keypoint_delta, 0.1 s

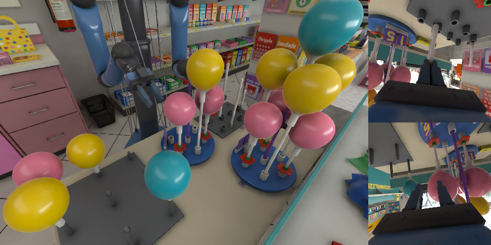R -101 306 513, 57 56 -60, 73 0 69, 38. L 185 386 681, 80 54 -26, 32 0 95, 8. Base. Camera 1314, 1 62 79, 100 -1 0

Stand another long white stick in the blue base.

R466526463512502507507503513 L459497480492503480495502496 B500500500
